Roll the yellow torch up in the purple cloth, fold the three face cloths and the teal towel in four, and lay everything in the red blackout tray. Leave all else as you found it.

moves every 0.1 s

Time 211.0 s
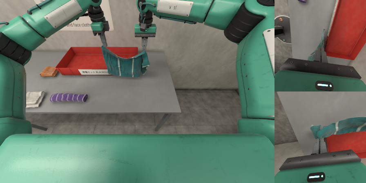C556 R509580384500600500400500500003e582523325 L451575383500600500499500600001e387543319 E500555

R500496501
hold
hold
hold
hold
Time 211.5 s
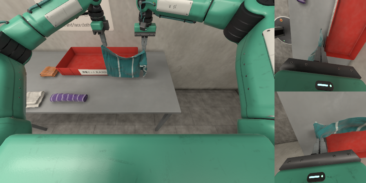C556 R509579385500600500400500500003e582523325 L451575384500600500500500600001e387542320 E500555

R501500498
R502500498
hold
R501499499
hold
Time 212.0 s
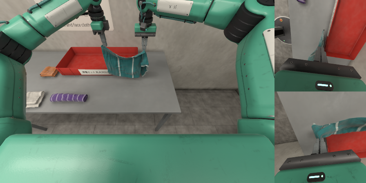C556 R509580385500600500400500500003e582523325 L451575384499600500500500600001e387542320 E500555

hold
hold
hold
hold
hold
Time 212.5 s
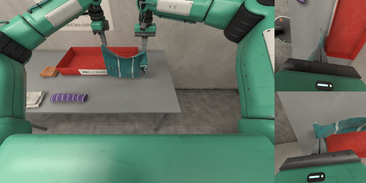C556 R509580385500600500400500500003e582523325 L451575384500600500500500600001e387542320 E500555

hold
hold
hold
hold
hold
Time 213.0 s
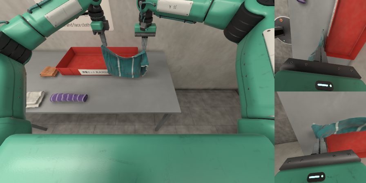C556 R509580385500600500400500500003e582523325 L451575384500600500500500600001e387542320 E500555

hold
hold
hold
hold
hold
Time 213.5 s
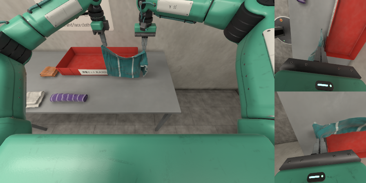C556 R509580385500600500400500500003e582523325 L451575384500600500500500600001e387542320 E500555

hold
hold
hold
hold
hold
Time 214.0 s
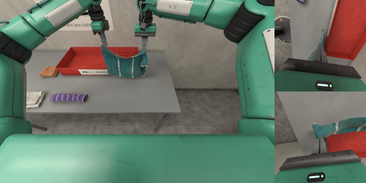C556 R509580385500600500400500500003e582523325 L451575384500600500500500600001e387542320 E500555

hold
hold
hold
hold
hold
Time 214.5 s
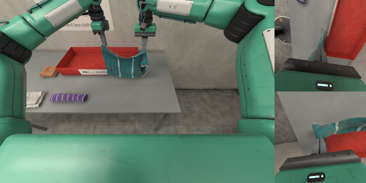C556 R509580385500600500400500500003e582523325 L451575384500600500500500600001e387542320 E500555

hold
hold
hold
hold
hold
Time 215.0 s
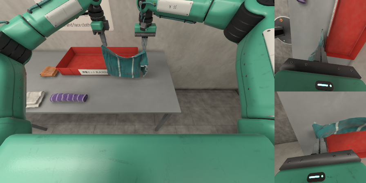C556 R509580385500600500400500500003e582523325 L451575384500600500500500600001e387542320 E500555

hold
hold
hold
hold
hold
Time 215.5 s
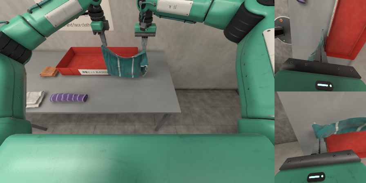C556 R509580385500600500400500500003e582523325 L451575384500600500500500600001e387542320 E500555

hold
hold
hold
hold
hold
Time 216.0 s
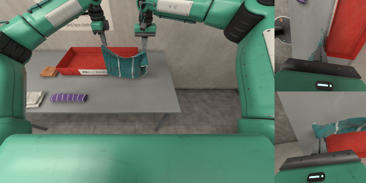C556 R509580385500600500400500500003e582523325 L451575384500600500500500600001e387542320 E500555

R503499490e505497498 L502499490
R505500481e512495496 L504499481e492495494
R508500471e519495494 L506500470e488491490
R509501465e522497492 L506500463e485494490
R510501462e524497491 L507500461e486500491
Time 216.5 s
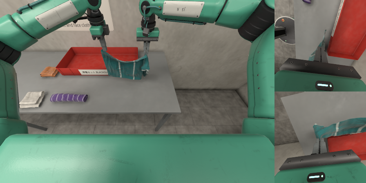C556 R512581373500600501400500499003e590521323 L453575371499600501500499600001e382540316 E500555

R510501462e522497491 L507501462e488502492
R510502463e521497491 L507501462e489502492
R510501463e520497491 L506501461e490502492
R510501462e519497490 L507501461e490501493
R509501462e518499491 L507501461
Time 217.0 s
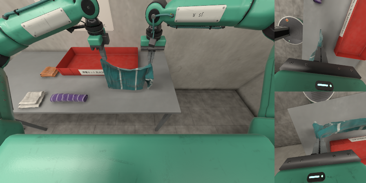C556 R517582353500600500400500499003e602518317 L457577351499600500500500600001e375540312 E500555

R509502462e517498491 L507502461
R509503463e516498491 L507504461
R509505463e515499491 L507506462
R509507463e516500491 L506507463
R509507463e514501492 L506508463
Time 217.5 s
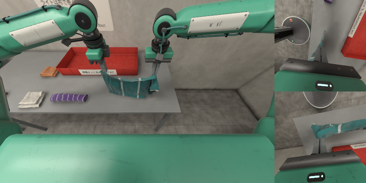C556 R522585335500600500400500499003e610517312 L459580332499600500500500600001e372540309 E500555

R509508463e513500492 L506509462
R509509463 L506512464
R508510465 L505517469500500499500
R507516471 L503525485
R505524480 L500531502
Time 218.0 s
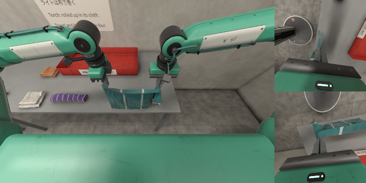C556 R525590319500600500400500500003e616518309 L462588318500600501500499600001e370544309 E500555

R502530496 L497532515
R499531510e495515510 L494530521
R496530518e491515512 L493528524
R494528522e490516513 L493526525
R493526524e490516513 L493525526
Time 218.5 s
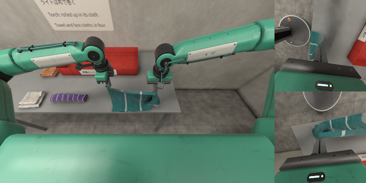C556 R524608325500600499400500500003e613526313 L459605331500600500500500600001e369553308 E500555

R493525525e488516513 L493525527
R493525526e489515512 L493525527
R493525526 L493524526e504518502
R493524526 L493525526e503516502
R493524526 L493525527e505514503
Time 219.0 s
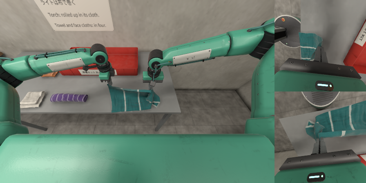C556 R520621339500600500400500499003e606533320 L455619345500600500500500600001e369560308 E500555

R493524526 L493524527e506512504
R493523526 L493523526e508512505
R493523526 L493524526e509511506
R493522527 L493524527
R493523528 L493524527
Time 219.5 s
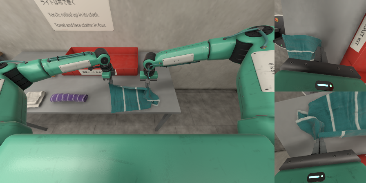C556 R516634354500600499400500499003e599542325 L451632360500600500500500600001e372566310 E500555

R493523527 L493524527
R493522527 L493523527
R493521528 L494523527
R493521529 L494522528
R493519529 L494521529
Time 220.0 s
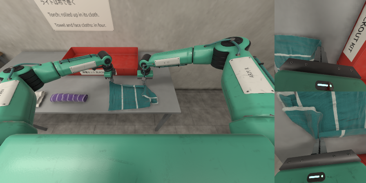C556 R513645368500600499400500500003e589553329 L448644373500600500500500600001e378572313 E500555

R494516528 L494519528e518507511
R494512526 L495516524
R496509520 L497511519
R497506514 L498508513500500501500
R499502507 L499503506
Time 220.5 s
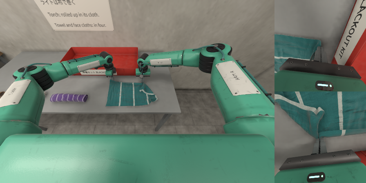C556 R510652380500600500400500499003e581560331 L446652385500600500500500600000e385576317 E500555

L500501501
R501499499
hold
R501499499500500500540
R501499499500500500540
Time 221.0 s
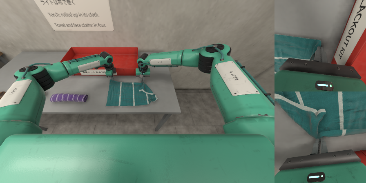C556 R510652381500600500400500499017e580560331 L446653386500600500500500600001e386576317 E500555

R501498499500500500538
R500496499
R500496499
R500497499
hold
hold
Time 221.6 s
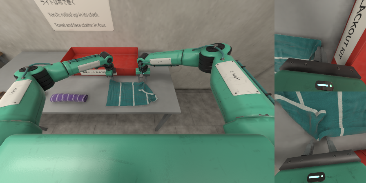C556 R510651381500600500400500499045e580560331 L446653385500600500500500600001e386576317 E500555

hold
R501493498
R500485496
R499478493
R498476489
R496481482e505486499 Le503501502
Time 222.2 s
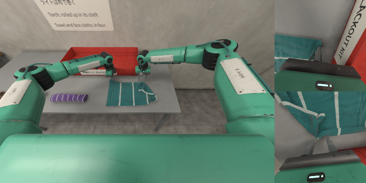C556 R509643378500600500400500499045e582555330 L446653385500600500500500600001e386576317 E500555

R494489475e503488499
R494496473
R495498476
R496499481
R497499486
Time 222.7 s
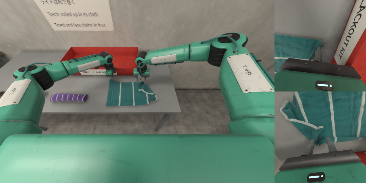C556 R506640367500600500400500499045e584550330 L446652386500600500500500600001e386575317 E500555

R499500492
hold
R500499498
hold
R500499499500501501496
R500500499500505500500
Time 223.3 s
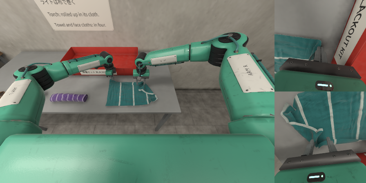C556 R506640365500600500400500500040e585550330 L446652386500600500500500600001e386575317 E500555

R500501499500509500496
R500501498500514500500
R500502498500518500500
R500502497501519500500
R500502498501519500500
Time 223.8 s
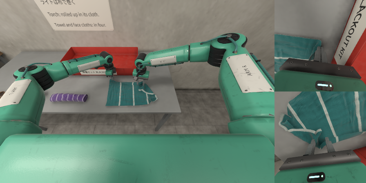C556 R505642364500600500403500526036e584550330 L446652386500600500500500600001e386575317 E500555

R500502498500519500500
R500502498500520500500
R500502498500520500500
R500502498500519500500
R500502497500519500500
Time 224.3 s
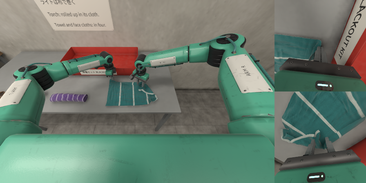C556 R505643364500600500418500558036e584551330 L446652386500600500500500600001e386575317 E500555

R500502497500519500500e496500501
R500502498500519500500
R499502498500519500500
R499502498500520500500
R500502498500520500500
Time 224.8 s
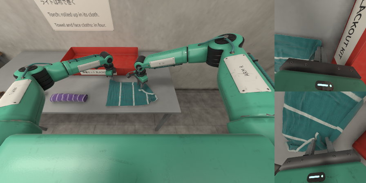C556 R504645363500600500444500583036e583551330 L446652386500600500500500600001e386575317 E500555

R500502498500519500500
R500502497500519500500
R500502498501519500500
R499503498501519500500
R499504498500519500500
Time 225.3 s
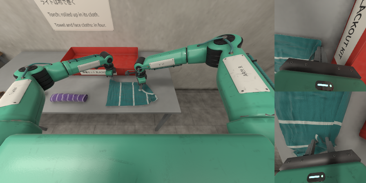C556 R504647363500600500476500597036e582551330 L446652386500600500500500600001e386575317 E500555

R500506497500519500500
R500509497500515500500
R499511498500511500500e493507502
R500511498e493507502
R500509499e495506501
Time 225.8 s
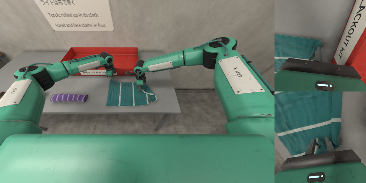C556 R503652362500600500500500600036e580554331 L446653386500600500500500600001e386576317 E500555

R501508499500500500500
R501505499
R501505498
R500504499
hold
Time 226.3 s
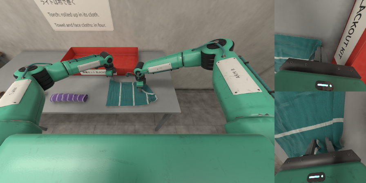C556 R503655362500600500500500600036e580555331 L446652386500600500500500600001e386575317 E500555

R501502499
hold
hold
R501500498
R502499498
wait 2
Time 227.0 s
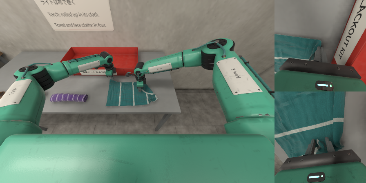C556 R504655362500600500500500600036e580555331 L446653386500600500500500600001e386575317 E500555

hold
R501499499500500500496
hold
R500499499
R500499499500500500496
hold
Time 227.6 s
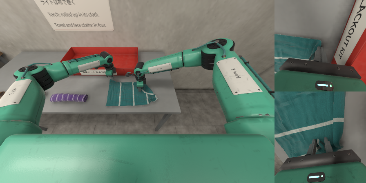C556 R504655362500600500500500600029e580555331 L446652386500600500500500600001e386575317 E500555

R501499499500500500496
hold
R501499499500500500496
hold
R500499499500500500496
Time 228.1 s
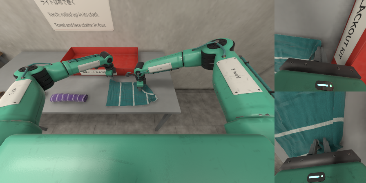C556 R504655362500600500500500600021e580555331 L446652386500600500500500600001e386575317 E500555

hold
R500499499500500501496
hold
R501499499500500500497
hold
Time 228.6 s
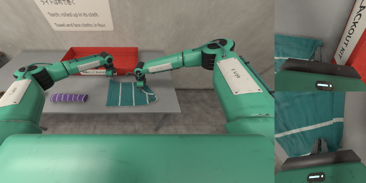C556 R504655362500600500500500600009e580555331 L446652386500600500500500600001e386575317 E500555

R501499499500500500497
hold
R501499499501500500497
hold
R500499499500500500500
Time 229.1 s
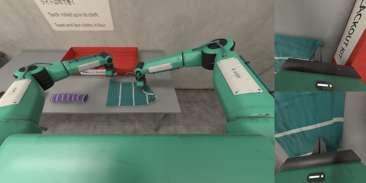C556 R504655362500600500500500600003e580555331 L446653386500600500500500600001e386575317 E500555

R500500499500500500505
hold
hold
R501499499
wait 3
R503495500
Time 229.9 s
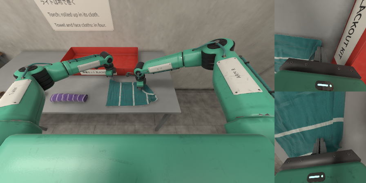C556 R504655362500600500500500600003e580555331 L446653386500600500500500600001e386575317 E500555

R506490502
R509485505
R511482507
R512481507
R513481508
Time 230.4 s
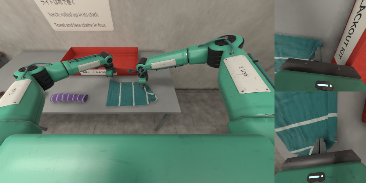C556 R508648365500600500500500600003e585551330 L446652386500600500500500600001e386575317 E500555

R514483509
R515485509
R517487510
R518489511
R517491510
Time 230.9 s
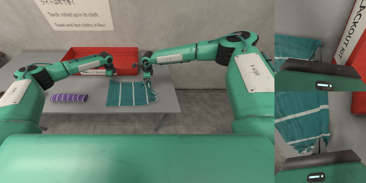C556 R516640370500600500500500600003e591548328 L446652386500600500500500600001e386575317 E500555

R514491508
R511493506
R509494505
hold
hold
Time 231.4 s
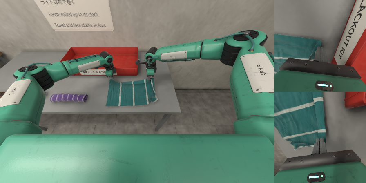C556 R521637374500600500500500600003e594546327 L445652386500600500500500600001e386575317 E500555

hold
hold
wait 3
R504500502
R509502505
R514504508
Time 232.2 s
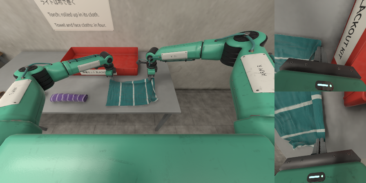C556 R523638375500600500500500600003e595547327 L446652386500600500500500600001e386575317 E500555

R517505510
R518505511
R518506512e503505499
R517507511e501505500
R517509511
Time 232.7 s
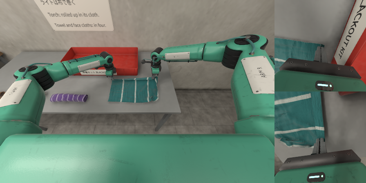C556 R532642382500600500500500600003e598550326 L446653386500600500500500600001e386576317 E500555

R515512509
R515514509
R514513508
R513511507 L498499499
R511509505
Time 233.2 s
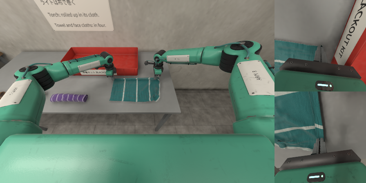C556 R538649386499600500499500600003e599555325 L446653385501600500500500600001e386576317 E500555

R510507503
R508503502
hold
hold
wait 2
R501493493 L496492494
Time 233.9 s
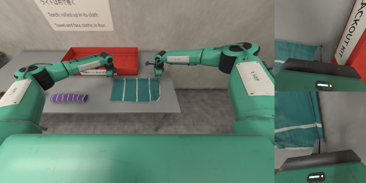C556 R539651387499600500499500600003e599556325 L447653385501600500500500600001e386576317 E500555

R498486487 L497484489
R498477481 L498475482
R500472476 L500470477
R503469474 L500467475
R504468474 L501468474
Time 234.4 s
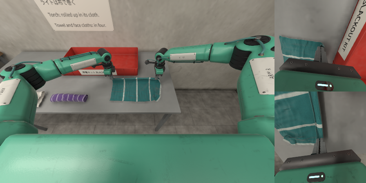C556 R538640378499600501500499600003e605548322 L447641377500600500500500600001e379571314 E500555

R504467474e515479490 L501468474
R504468474e513478490 L501468474
R503468474e512480490 L501467474
R504468474e512480489 L501467475
R504468474 L501468474e492484495
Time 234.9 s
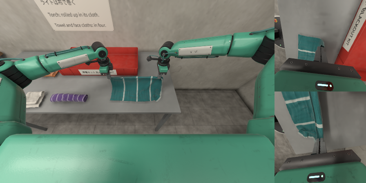C556 R539623365499600501499499600003e613536316 L448624364500600500500500600001e372564310 E500555

R504468474 L501468474
R504468473 L501468473
R505468473 L502468473
R505469473 L503469473
R505470472 L503470472
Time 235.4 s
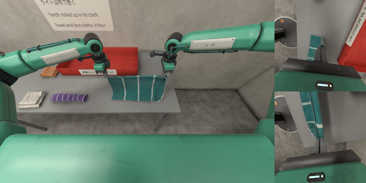C556 R541607352499600501500499600003e620528309 L450609351500600500500500600001e368557306 E500555

R506470472 L503470472
R506470472 L503470471
R506470471e511485484 L504470471e497484496
R506471471e510485484 L504470471
R506472470e510488484 L503471470
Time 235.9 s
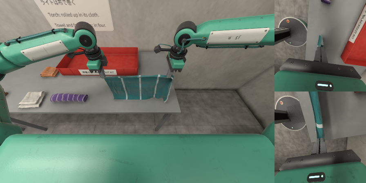C556 R543594340499600501500499600003e627521300 L452595338500600500500500600001e365550304 E500555

R506475468e510490484 L503475469
R506480468e510491484 L503480468
R505484470 L503484470
R504489475 L502489475
R503492482 L501492482
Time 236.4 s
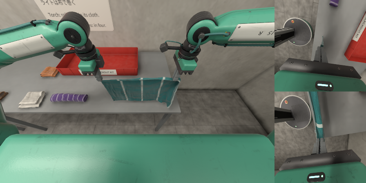C556 R545583324499600501500499600003e632517292 L454584323500600500500500600001e364545303 E500555

R502496490 L500496489
R501498495
hold
hold
hold
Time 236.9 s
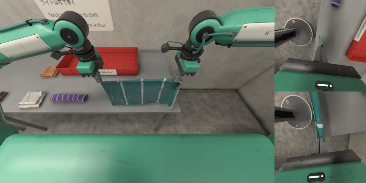C556 R545582322499600500500500600003e633517291 L454583320500600500500500600001e364544303 E500555

hold
hold
hold
hold
hold
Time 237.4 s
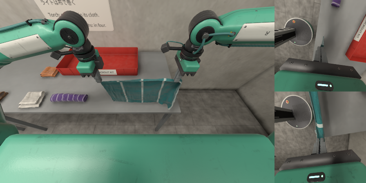C556 R545582322499600500500500600003e633517291 L454583320500600500500500600001e364544303 E500555

hold
hold
hold
hold
hold
